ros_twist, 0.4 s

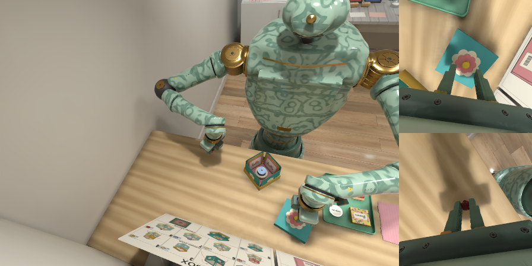R 329 -293 54, -7 -19 -98, -92 40 -1, 15. L 518 91 78, 1 0 -100, 100 4 1, 36. Base. Camera 804 -59 859, -54 -31 -78, -33 93 -14

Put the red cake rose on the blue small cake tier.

right_twist: {linear: {x: 0.031, y: 0.198, z: 0.102}, angular: {x: 0.00, y: 0.00, z: 0.36}}
right_gripper: {position: 0.011}
left_twist: {linear: {x: 0.000, y: 0.000, z: 0.000}, angular: {x: 0.00, y: 0.00, z: 0.00}}
left_gripper: {position: 0.036}
cmd_vel: {linear: {x: 0.000, y: 0.000}, angular: {z: 0.000}}
